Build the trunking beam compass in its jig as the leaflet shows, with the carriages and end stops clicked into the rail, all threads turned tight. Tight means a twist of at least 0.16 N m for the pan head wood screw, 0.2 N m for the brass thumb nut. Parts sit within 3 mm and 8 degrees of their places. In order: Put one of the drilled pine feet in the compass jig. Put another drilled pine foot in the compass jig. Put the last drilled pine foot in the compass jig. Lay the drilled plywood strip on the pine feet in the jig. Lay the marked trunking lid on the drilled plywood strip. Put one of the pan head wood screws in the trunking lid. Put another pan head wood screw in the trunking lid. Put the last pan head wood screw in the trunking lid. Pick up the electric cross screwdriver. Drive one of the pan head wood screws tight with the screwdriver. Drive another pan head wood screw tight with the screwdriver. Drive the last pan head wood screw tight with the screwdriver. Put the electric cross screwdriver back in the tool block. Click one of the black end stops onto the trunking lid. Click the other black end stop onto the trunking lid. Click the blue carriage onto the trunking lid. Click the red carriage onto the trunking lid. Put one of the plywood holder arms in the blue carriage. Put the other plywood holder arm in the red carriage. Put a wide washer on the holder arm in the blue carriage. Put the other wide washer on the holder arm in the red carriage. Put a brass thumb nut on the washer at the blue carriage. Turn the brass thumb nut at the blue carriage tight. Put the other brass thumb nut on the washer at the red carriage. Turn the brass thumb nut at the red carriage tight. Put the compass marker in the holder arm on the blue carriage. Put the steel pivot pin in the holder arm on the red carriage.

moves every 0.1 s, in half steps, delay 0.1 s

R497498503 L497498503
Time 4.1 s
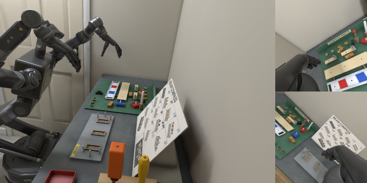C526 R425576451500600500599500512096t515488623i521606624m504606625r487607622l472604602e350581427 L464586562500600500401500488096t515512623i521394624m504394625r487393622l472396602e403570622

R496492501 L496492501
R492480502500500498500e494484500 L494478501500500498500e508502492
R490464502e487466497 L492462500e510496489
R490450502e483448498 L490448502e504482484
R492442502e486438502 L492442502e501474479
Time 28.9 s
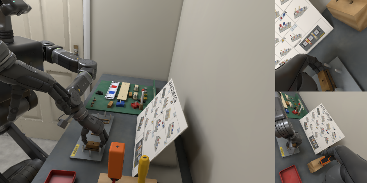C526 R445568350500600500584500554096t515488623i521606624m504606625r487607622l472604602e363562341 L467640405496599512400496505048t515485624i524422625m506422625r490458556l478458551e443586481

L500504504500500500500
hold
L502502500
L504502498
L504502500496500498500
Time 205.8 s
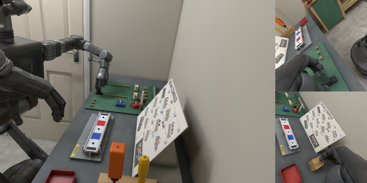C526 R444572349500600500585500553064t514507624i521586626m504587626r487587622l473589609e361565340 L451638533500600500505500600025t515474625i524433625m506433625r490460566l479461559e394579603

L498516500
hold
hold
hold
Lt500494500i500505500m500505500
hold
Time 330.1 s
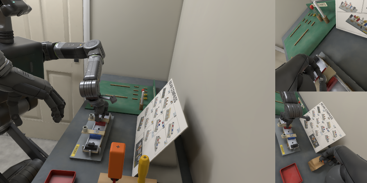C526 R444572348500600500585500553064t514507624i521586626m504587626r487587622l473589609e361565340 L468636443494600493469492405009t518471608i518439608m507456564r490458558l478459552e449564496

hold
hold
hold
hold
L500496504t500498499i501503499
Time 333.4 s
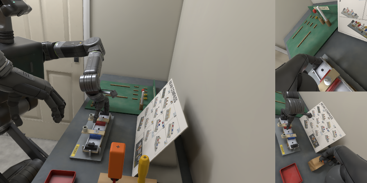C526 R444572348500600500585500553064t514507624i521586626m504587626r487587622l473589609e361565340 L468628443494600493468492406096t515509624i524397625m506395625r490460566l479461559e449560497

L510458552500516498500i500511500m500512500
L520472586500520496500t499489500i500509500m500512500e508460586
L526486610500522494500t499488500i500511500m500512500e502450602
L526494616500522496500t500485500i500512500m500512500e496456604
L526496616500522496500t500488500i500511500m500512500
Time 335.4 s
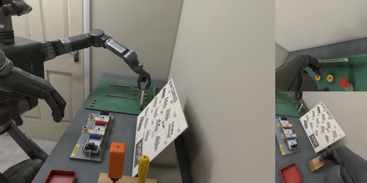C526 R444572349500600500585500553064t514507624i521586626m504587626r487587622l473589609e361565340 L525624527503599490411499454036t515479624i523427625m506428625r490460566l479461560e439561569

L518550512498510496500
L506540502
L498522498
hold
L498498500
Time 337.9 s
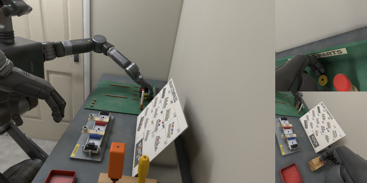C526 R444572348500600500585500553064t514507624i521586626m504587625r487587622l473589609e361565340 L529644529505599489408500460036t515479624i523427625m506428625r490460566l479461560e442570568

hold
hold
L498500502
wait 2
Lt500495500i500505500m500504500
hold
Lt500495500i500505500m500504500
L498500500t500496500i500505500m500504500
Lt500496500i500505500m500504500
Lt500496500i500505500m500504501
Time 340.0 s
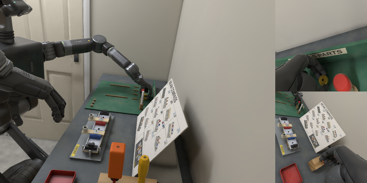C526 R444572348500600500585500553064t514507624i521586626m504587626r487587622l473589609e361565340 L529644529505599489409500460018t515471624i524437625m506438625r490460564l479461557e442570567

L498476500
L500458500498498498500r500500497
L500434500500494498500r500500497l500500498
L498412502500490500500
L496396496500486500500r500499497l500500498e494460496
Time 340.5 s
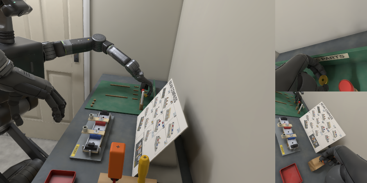C526 R444572349500600500585500553064t514507624i521586626m504587625r487587622l473589609e361565340 L529637529505599489409500458018t515471624i524437625m506438625r491460560l479461554e441568569

L492390488500484500500e494452490
L480402468500484500500e502454480
L466428440500484500500r499499499l500499499e506460472
L454456416500482500500
L448482404502482502500
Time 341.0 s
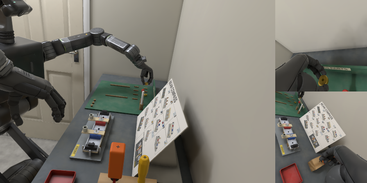C526 R444572349500600500585500553064t514507624i521586626m504587625r487587622l473589609e361565340 L525613523507599489416500446018t515471624i524437625m506438625r490459557l479460552e440557566

L446494400500484502500r500498499l500499499
L444500400500484500500e524480438
L444498402500484500500e522476432
L444498402500484500500e522478424
L444498402500482502500e520484420
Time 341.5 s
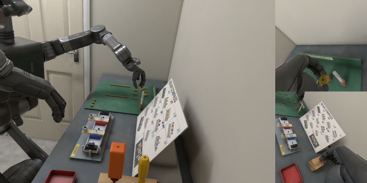C526 R444572348500600500585500553064t514507624i521586626m504587626r487587622l473589609e361565340 L512611498509599491425500434018t515471624i524437625m506438625r490457556l478459551e445551552

L444500402500482502500e520490410
L446498400500484500500e514488408
L446498402500484500500
L446496404500484500500
L444498404498484502500
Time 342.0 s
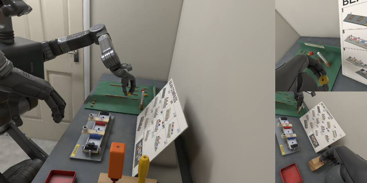C526 R444572348500600500585500553064t514507624i521586626m504587626r487587622l473589609e361565340 L498611473510599492436501423018t515471624i524437625m506438625r490457556l478459551e449548530

L446498404498484502500
L446498404500482500500e488504396
L446498404500482500500e482506392
L444498402500484500500e476512392
L446498404500484500500e474528396
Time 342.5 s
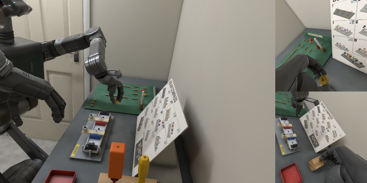C526 R444572348500600500585500553064t514507624i521586626m504587625r487587622l473589609e361565340 L484611447511599494448500414018t515471624i524437625m506438625r490457556l478459551e447549504

L446498404498484500500e476552396
L448508408498484500500e470558400
L452522414500484500500
L460540434500486500500
L474556462500488500500
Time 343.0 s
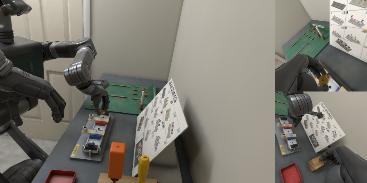C526 R444572348500600500585500553064t514507624i521586626m504587626r487587622l473589609e361565340 L471612423511599495461500408018t515471624i524437625m506438625r490457556l478459551e439560478

L492556488498490498500e492552474
L500546500
L500532504
L498510504
Li498508497l500499500
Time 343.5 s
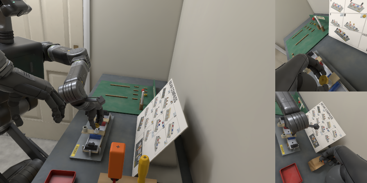C526 R444572348500600500585500553064t514507624i521586626m504587626r487587622l473589609e361565340 L468625417512599496468500405018t515471624i524437625m506438625r490457556l478459551e436570471

hold
hold
hold
hold
hold
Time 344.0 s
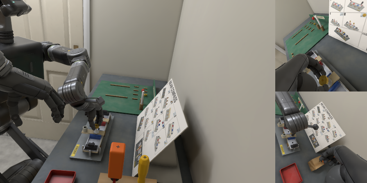C526 R444572348500600500585500553064t514507624i521586626m504587626r487587622l473589609e361565340 L467626417512599496468500405018t515471624i523438625m506438625r490457556l478458551e436571471

hold
L498498502
hold
L500502504
L500504504498500502500t501486496i499507498m500505498
L500504504
L498504504
L498504504
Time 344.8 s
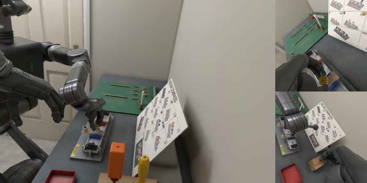C526 R444572348500600500585500553064t514507624i521586626m504587626r487587622l473589609e361565340 L468627417511599495468499405018t515471624i523437625m506438625r490457556l478458551e436571471

L498504502
L500506502
L498508502
L498506504
L498504504
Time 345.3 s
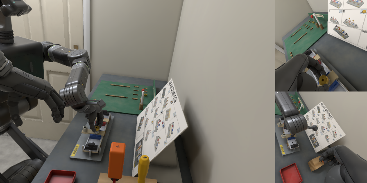C526 R444572348500600500585500553064t514507624i521586626m504587626r487587622l473589609e361565340 L468629417511599495468499405018t515471624i523437625m506438625r490457556l478458551e436573471

L500504504e500516496
L498504502e498518496
Le498512496
L498498504
hold
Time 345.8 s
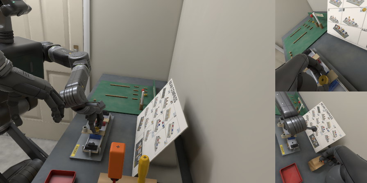C526 R444572348500600500585500553064t514507624i521586626m504587626r487587622l473589609e361565340 L468630418511599495468499405018t515471624i523437625m506438625r490457556l478458551e437575471

hold
L498498502
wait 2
L504498502506544512500t500485496i499509498
L506498502514590520500t500484495i499509497m500506498
L506498502512612514500e542486566
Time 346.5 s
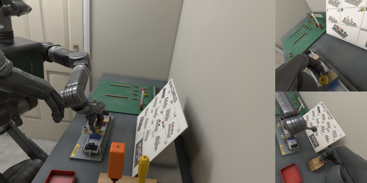C526 R444572348500600500585500553064t514507624i521586626m504587626r487587622l473589609e361565340 L468630417508600496458499409018t515471624i523437625m506438625r490457556l478458551e438574473

L504498502506614506500e548500580
L502498502500614502500
L502498502498614500500
L502498500498616500500
L500498500500614500500e528498596
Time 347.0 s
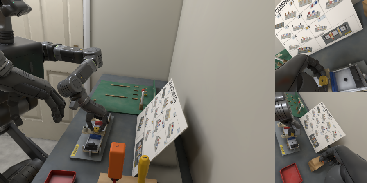C526 R444572348500600500585500553064t514507624i521586626m504587626r487587622l473589609e361565340 L468630417499600500400499497018t514472624i524439624m506438625r490457556l478458551e451572498

L500498500498614500500t503483495i499507498
L500498500498612500500e516508582
L500498500498604500500
L498496500498596500500
L498496498498588502500
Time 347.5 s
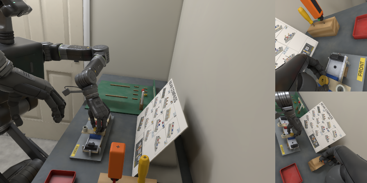C526 R444572348500600500585500553064t514507624i521586626m504587626r487587622l473589609e361566340 L468630417500600501434499575018t515471624i524438625m506439625r490457556l478458551e455573514

L498498498498584502500
L498498500498582500500
L496496500498586500500
L496496500498590500500e494558454
L496498500500594502500
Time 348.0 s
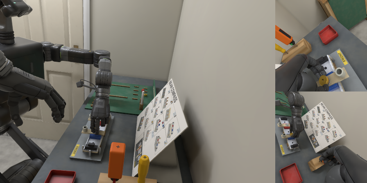C526 R444572348500600500585500553064t514507624i521586626m504587626r487587622l473589609e361565340 L468630417501600501504499600018t516471624i524438625m506439625r490457556l478458551e455582517

L496498502500602502500
L494496502500602502500
L494496502498568502500t499483495i498509497
hold
hold
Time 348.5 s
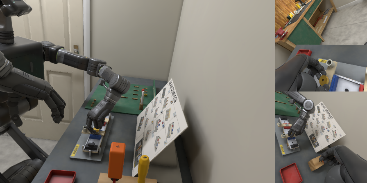C526 R444572348500600500585500553064t514507624i521586626m504587626r487587622l473589609e361565340 L468630417500600500573500568018t516471624i524438625m506439625r490457556l478458551e451588498

hold
Lt500484495i499508497m500505498
L498498502502494500500t500492498i499504499m500502499
L500498504502488500500t501500500i500499500m499500500
L500498504500478500500t500501500m500499500
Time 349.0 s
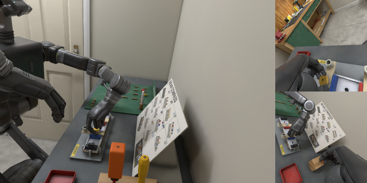C526 R444572348500600500585500553064t514507624i521586626m504587626r487587622l473589609e361565340 L468630417500600500574500568018t515472624i524438625m506439625r490457556l478458551e451588498

L500498504500466500500t500501500i500498500m500498500
L500500504500454500500t500501500i500498500m501498500
L500500504500444500500t501503500i500497500m500497500e512498554
L498498504500440500500t501506500i500494500m500493500r500501502l500501501
L498496504500444500500t500504500r500502506l501503503
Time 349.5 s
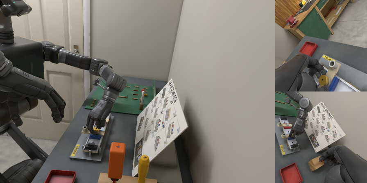C526 R444572348500600500585500553064t514507624i521586626m504587626r487587622l473589609e361565340 L468631417500600501548499588024t515474624i524435625m507435625r490457556l478458551e453589508

L498498502498464500500m500495500r500501505l501502506
R498498502 Li500498500r500501503l501501504
Lt500499500r500502504l500500502
Ll500500502
L498496504r500501503
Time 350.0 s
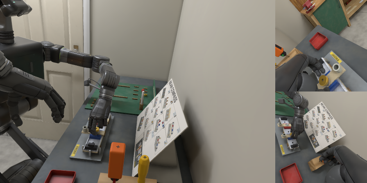C526 R444572348500600500585500553064t514507624i521586626m504587626r487587622l473589609e361565340 L468630417500600500523500597034t515478624i524429625m506429625r490459562l479460556e454588514

Lr500500502
Ll500500502
L498498502r500499501
hold
L500500496
L506500484
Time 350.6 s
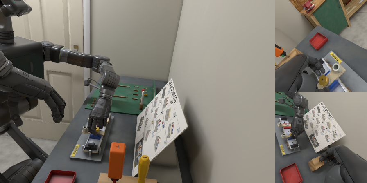C526 R444572348500600500585500553064t514507624i521586626m504587626r487587622l473589609e361565340 L468630417500600500523500597034t515478624i524429625m506429625r490460566l478460559e454588514

L508500476
L506498476
L504496478
L504496480
L500498480t500492499
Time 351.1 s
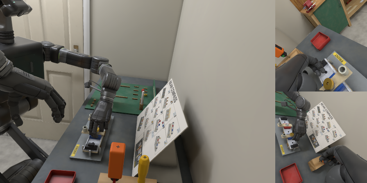C526 R444572348500600500585500553064t514507624i521586626m504587626r487587622l473589609e361565340 L470631412500600500523500597039t514483625i524429625m506429625r490460566l478460559e453588507

L488496476t501491499
L478496480
L472496488t503495500
L470498502t503498500
L470498514t503501501e504494518
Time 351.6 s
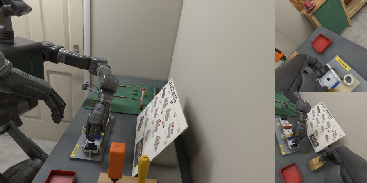C526 R444572348500600500585500553064t514507624i521586626m504587626r487587622l473589609e361565340 L467630407500600500523500597030t513474624i524429625m506429625r490460566l478460559e453588504

L478500524
L488498530t502505501
L498500530t501506501
L508500524t499508501
L518498514t498507500
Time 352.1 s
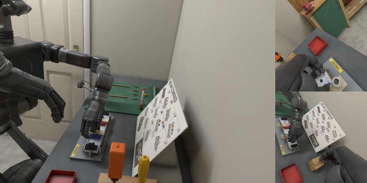C526 R444572348500600500585500553064t514507624i521586626m504587626r487587622l473589609e361565340 L462631412500600500523500597029t518473624i524429625m506429625r490460566l478460559e454587510

L526498508t496507500
L530498502t494506500
L532500496t491505500
L530498490t488501500
L522498482t487494499
